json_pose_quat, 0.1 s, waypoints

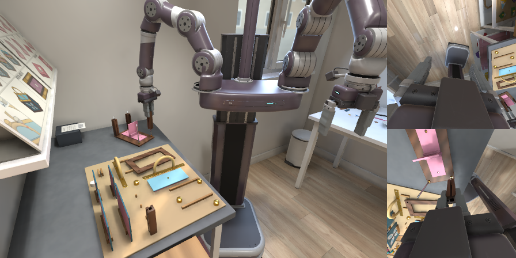R -88 -480 156, 0 0 -100, -84 54 0, 21. L 425 163 325, 0 0 -100, 0 -100 0, 94. Base. Camera 923 -259 578, -89 2 -45, 1 100 1
{"right": {"position": [-0.088, -0.480, 0.156], "rotation": [0.002, -0.479, 0.878, 0.000], "gripper": 0.021}, "left": {"position": [0.425, 0.163, 0.325], "rotation": [0.000, -1.000, 0.000, 0.001], "gripper": 0.094}, "base": [0.000, 0.000, 0.000]}

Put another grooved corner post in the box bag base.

{"right": {"position": [-0.088, -0.480, 0.118], "rotation": [0.004, -0.479, 0.878, 0.000], "gripper": 0.000}, "base": [0.000, 0.000, -0.001]}
